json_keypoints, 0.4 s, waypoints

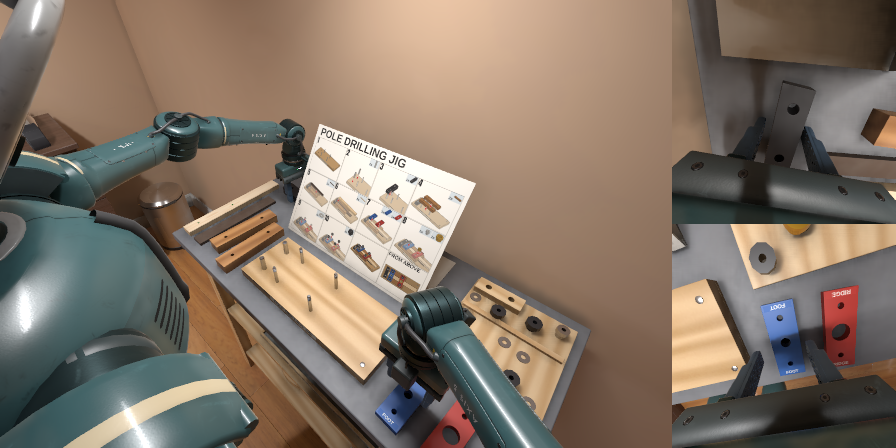R 362 -258 54, 0 0 -100, -2 -100 0, 59. L 619 333 20, -1 0 -100, -99 12 1, 50. Base. Camera 120 -338 618, 53 53 -66, 70 -72 -2
{"right": {"points": [362.1, -258.7, 173.6, 362.9, -218.7, 53.7, 361.1, -298.2, 53.5]}, "left": {"points": [620.1, 332.8, 139.5, 584.3, 337.3, 19.8, 654.3, 329.1, 19.3]}, "base": [0.0, 0.0, 0.000]}

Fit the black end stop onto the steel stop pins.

{"left": {"points": [620.1, 332.7, 139.5, 606.3, 334.7, 19.6, 632.3, 331.7, 19.5]}}
